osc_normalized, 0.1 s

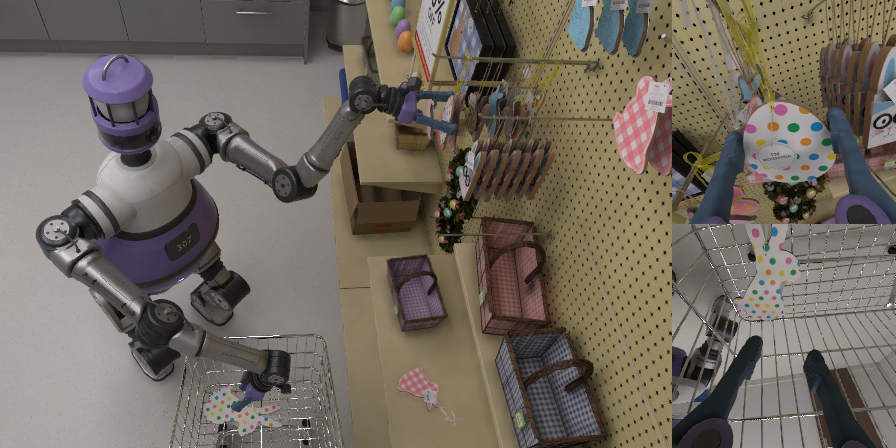R 556 -161 704, -30 -39 -87, 44 -87 23, 50. L 626 498 1405, 78 61 -13, 61 -79 -1, 94. Camera 1007 -469 2306, -33 48 -81, 76 65 8

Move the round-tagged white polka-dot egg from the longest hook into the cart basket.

[0.000, 0.000, 0.000, 0.000, 0.000, 0.000, 0.00, 0.000, 0.000, 0.000, 0.000, 0.000, 0.000, -0.70]
